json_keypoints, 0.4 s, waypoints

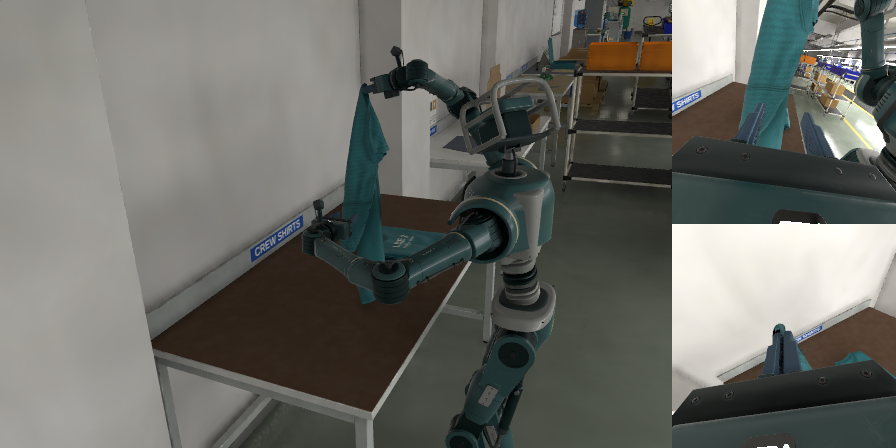R 480 -40 1561, 89 -34 -30, -36 -93 -1, 3. L 476 164 1209, -1 -100 0, -100 1 0, 50. Base. Camera -243 1630 1829, 43 -83 -37, -90 -44 -5
{"right": {"points": [373.3, 1.5, 1596.3, 484.3, -29.3, 1560.8, 476.1, -50.3, 1560.7]}, "left": {"points": [477.1, 283.8, 1209.1, 441.2, 164.1, 1208.5, 511.3, 163.6, 1208.8]}, "base": [0.0, 0.0, 0.000]}

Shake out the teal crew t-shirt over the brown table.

{"right": {"points": [372.8, 2.1, 1595.9, 483.7, -29.4, 1561.0, 476.5, -48.0, 1560.8]}, "left": {"points": [475.6, 283.2, 1210.2, 440.2, 163.3, 1209.4, 510.4, 163.2, 1209.7]}, "base": [-0.3, 0.2, 0.000]}
